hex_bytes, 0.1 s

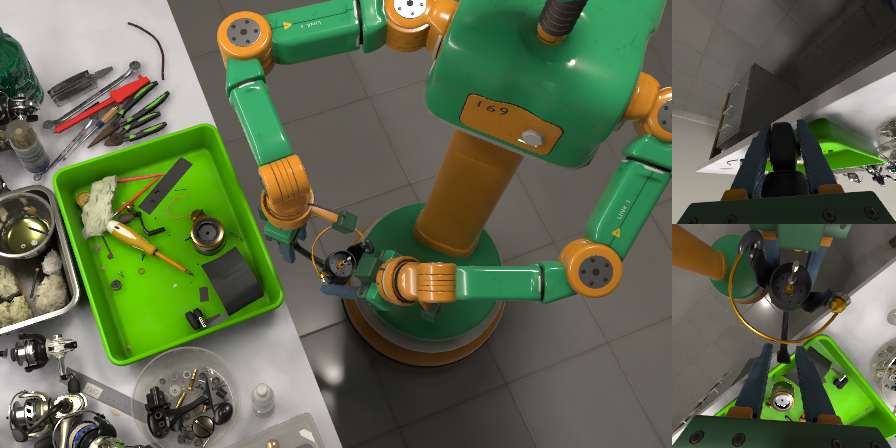R 10 1130 454, 7 100 2, -40 5 -91, 29. L 75 1200 428, -57 77 29, -40 5 -92, 32. Camera 1261, 6 92 40, 100 -6 0

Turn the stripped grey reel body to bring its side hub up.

800800800800800800A3C800800800800800800B8A
